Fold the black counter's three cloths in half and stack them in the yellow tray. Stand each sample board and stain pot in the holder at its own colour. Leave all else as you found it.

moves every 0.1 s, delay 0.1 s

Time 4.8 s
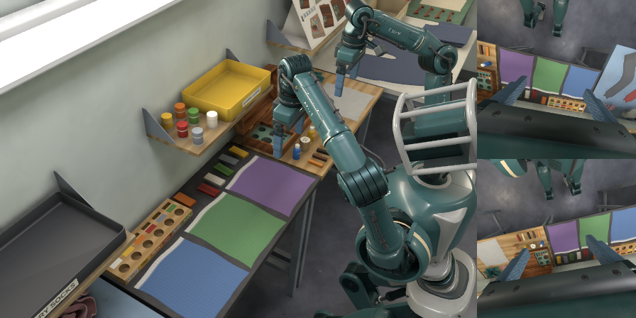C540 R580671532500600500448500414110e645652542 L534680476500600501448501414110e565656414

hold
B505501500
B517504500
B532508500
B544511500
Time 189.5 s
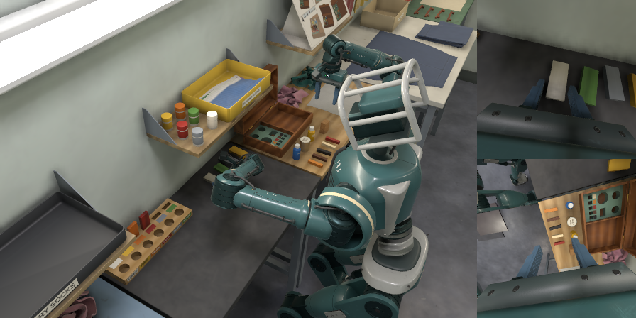C540 R582724596500600500415500552058e644704619 L482789557441571539555500584047e495718470

hold
L500500500500500501477
hold
hold
hold
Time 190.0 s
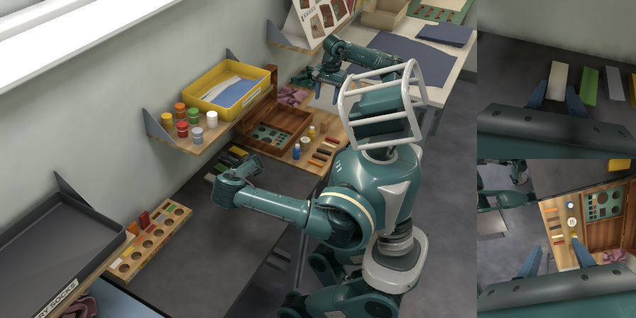C540 R582724596500600500415500552058e644704619 L482789557440570539555500584036e495718471

hold
hold
L501488499
L502477497500499499500
L500472493503496497500
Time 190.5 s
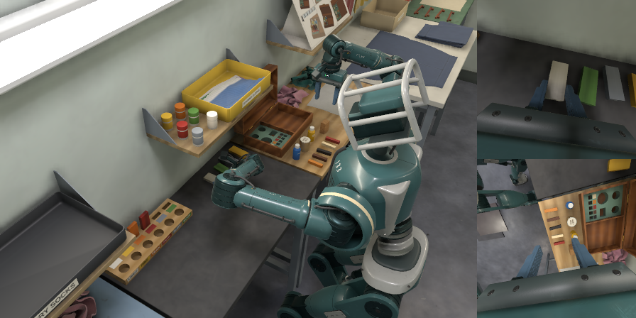C540 R582724596500600500415500552058e644704619 L482787557440570539555500584035e495717470

L497473488506491496500
L490476478508488494500e496489473
L485480470510487494500e495492464
L483485467510486493500e496496462
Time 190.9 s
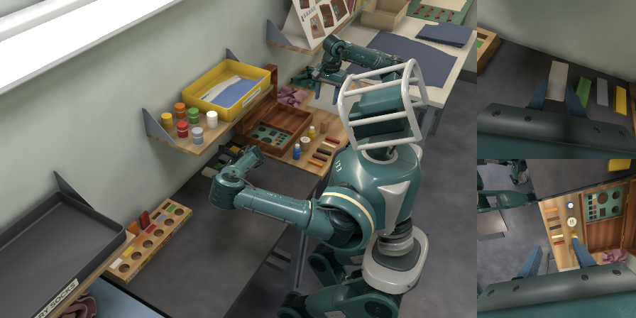C540 R582724596500600500415500552058e644704619 L480776551440571538545490589035e494712462

L483488469510486493500
L485491473510486493500
L487493476510487494500
L488494478511487494500
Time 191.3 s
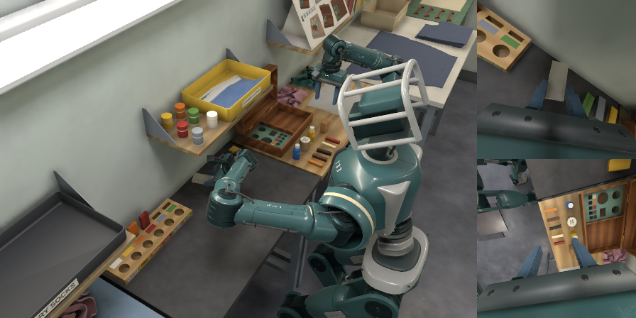C540 R582724596500600500415500552058e644704619 L474770538440571536523472593035e493711446

L489494479511487493500
L489494480511487493500
L490494481511487494500
L490495481510487494500
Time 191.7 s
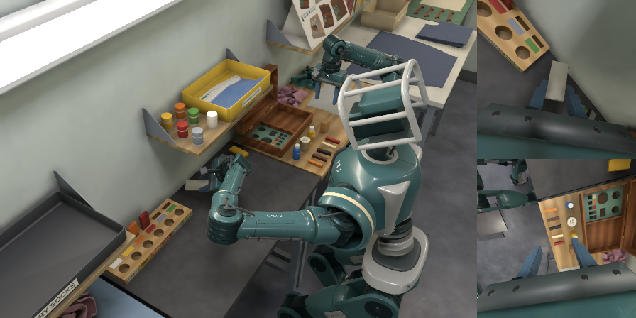C540 R582724596500600500415500552058e644704619 L469767528440571537501455589035e494714435

L490495481510487493500
L490496482511487493500
L491497482511487493500
L491497482511487493500e506502481
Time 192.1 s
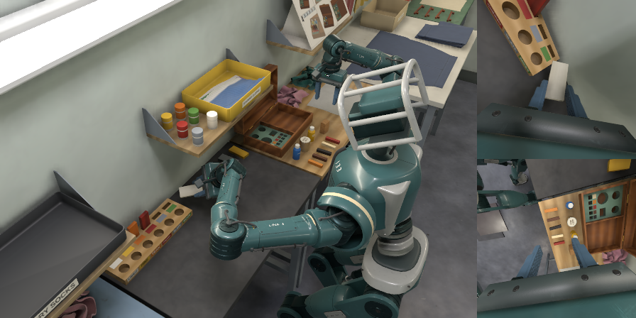C540 R582724596500600500415500552058e644704619 L464765520440571536479442579035e495716425

L490497482511487494500
L489497481511487494500
L489498481511487493500
L489498481511487493500
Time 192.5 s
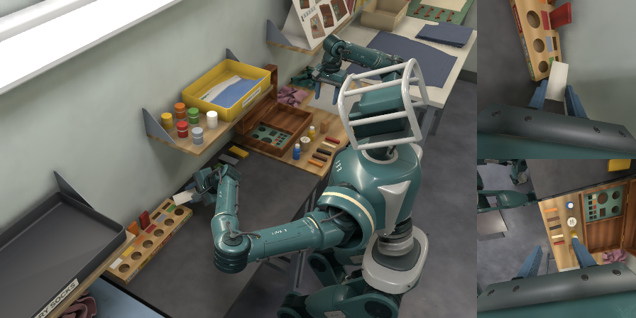C540 R582724596500600500415500552058e644704619 L460764512439571536459433562035e498718417

L489499481510487493500
L488499480510487494500
L487499479511487494500
L486500477511487493500
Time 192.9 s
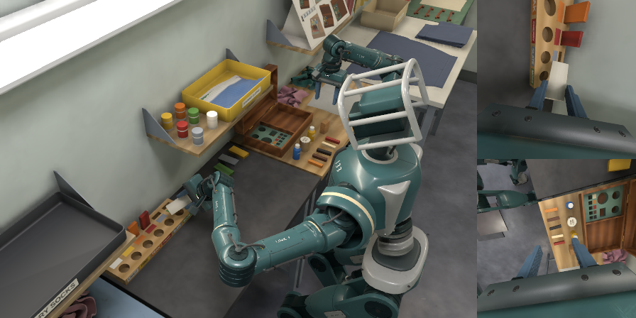C540 R582724596500600500415500552058e644704619 L455763503440571536442430541035e502721409

L484500476511487493500
L483500474511487494500
L482500473511487494500
L482500472511487493500
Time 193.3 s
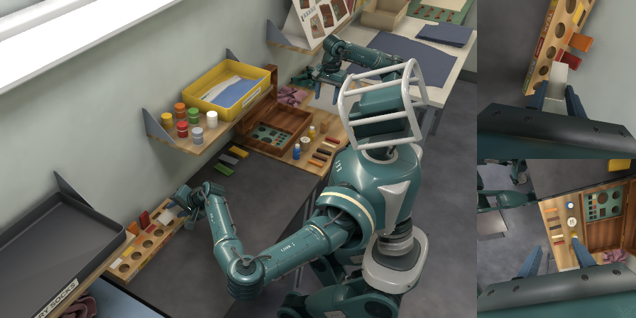C540 R582724596500600500415500552058e644704619 L449763493440571536429431516035e507723402

L481501471511487493500
L480501471510488493500
L479500471511487493500
L480500472511487494500
